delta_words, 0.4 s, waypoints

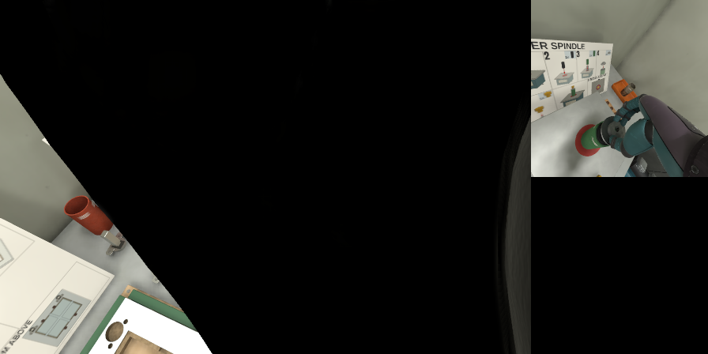R -156 301 371, 0 100 0, -4 0 100, 24, tips 15 27 124, 23 66 125, 6 66 125, -10 42 56, -22 42 51. Base. Camera 617, -1 80 60, 100 1 0

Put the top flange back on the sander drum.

R down 8 close 15t502520494i499490497m501492497r500500500l501500500 B500500500
